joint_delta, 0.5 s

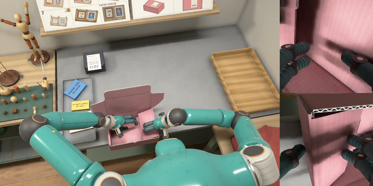R joints 49 33 -57 124 42 -85 -8, 349 11 842, 25 36 -90, -8 93 35, 55, tips 0 -39 145, 12 37 147, -12 29 147. L joints 90 64 -118 112 116 -9 -46, 394 116 815, 11 -61 -78, -14 77 -62, 44, tips 0 30 144, 12 -31 146, -12 -31 147. Torso joints 482. Base. Camera -94 170 1944, 51 -11 -85, -20 -98 1

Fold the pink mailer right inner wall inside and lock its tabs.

R567416424442440344567488t500507499i500494499m500494499 L478499513490502495485529t500529502i500500500m500499500 T499
